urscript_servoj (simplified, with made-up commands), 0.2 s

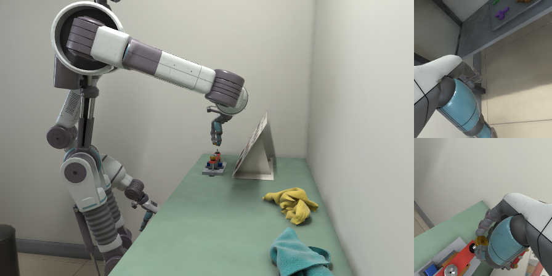R joints 78 10 -95 87 84 -44 -20, 546 275 912, -1 2 -100, -5 100 2, 15, tips 21 40 152, 34 78 155, 6 73 153. L joints -25 13 -5 88 -19 -23 26, 216 304 445, -6 16 -99, -100 -1 6, 119, tips 22 14 152, 30 -130 154, 6 -130 154. Torso joints 564. Camera 181 -1447 1281, 17 97 -20, 98 -18 0
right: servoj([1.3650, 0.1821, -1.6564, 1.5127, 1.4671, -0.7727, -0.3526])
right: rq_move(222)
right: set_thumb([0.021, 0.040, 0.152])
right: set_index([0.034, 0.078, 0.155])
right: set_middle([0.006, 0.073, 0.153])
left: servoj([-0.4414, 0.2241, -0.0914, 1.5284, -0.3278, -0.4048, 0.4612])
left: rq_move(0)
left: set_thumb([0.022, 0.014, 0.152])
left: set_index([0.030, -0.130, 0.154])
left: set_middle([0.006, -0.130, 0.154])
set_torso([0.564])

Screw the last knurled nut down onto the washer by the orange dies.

right: servoj([1.3532, 0.1679, -1.6732, 1.4915, 1.4562, -0.7438, -0.3564])
right: rq_move(254)
right: set_thumb([0.024, 0.078, 0.135])
right: set_index([0.030, 0.053, 0.145])
right: set_middle([0.007, 0.057, 0.145])
left: servoj([-0.4417, 0.2231, -0.0909, 1.5300, -0.3291, -0.4051, 0.4611])
